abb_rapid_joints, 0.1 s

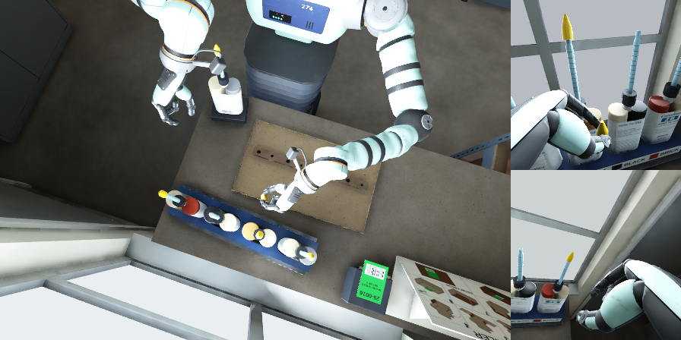R joints 129 61 -82 95 123 -113 140, 540 -133 468, 17 24 -96, 79 -61 -1, 14, tips 13 20 105, 13 58 105, 5 36 62. L joints 69 49 -41 93 82 -66 88, 623 82 268, 4 -67 -75, -100 -6 0, 3, tips 13 -28 104, 13 -52 105, 6 -37 53. Torso joints 230. Base. Camera 721 90 1061, -20 -7 -98, -31 95 0
T_ROB_R: MoveAbsJ [128.7,61.3,-81.6,95.2,123.3,-112.7,139.8], vmax, fine, tool0;
T_ROB_R: g_MoveTo 14.4;
T_ROB_R: Set_thumb [13.1,20.2,104.7];
T_ROB_R: Set_index [12.6,58.1,105.0];
T_ROB_R: Set_middle [5.3,36.1,62.4];
T_ROB_L: MoveAbsJ [69.1,49.3,-40.8,93.3,82.2,-66.2,88.4], vmax, fine, tool0;
T_ROB_L: g_MoveTo 3.5;
T_ROB_L: Set_thumb [12.9,-28.4,103.8];
T_ROB_L: Set_index [13.2,-51.5,104.8];
T_ROB_L: Set_middle [5.8,-37.5,53.1];
Set_torso [229.5];
Set_base [0.0,0.0,0.0];

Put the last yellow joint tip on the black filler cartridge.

T_ROB_R: MoveAbsJ [131.8,63.8,-81.9,101.3,126.9,-113.8,142.8], vmax, fine, tool0;
T_ROB_R: g_MoveTo 14.6;
T_ROB_R: Set_thumb [13.2,20.2,104.7];
T_ROB_R: Set_index [12.5,57.8,105.0];
T_ROB_R: Set_middle [5.2,36.7,62.2];
T_ROB_L: MoveAbsJ [77.9,45.1,-43.2,89.1,77.1,-73.7,103.9], vmax, fine, tool0;
T_ROB_L: g_MoveTo 0.0;
T_ROB_L: Set_thumb [14.0,-38.6,100.4];
T_ROB_L: Set_index [15.2,-41.7,101.1];
T_ROB_L: Set_middle [5.7,-37.3,53.1];
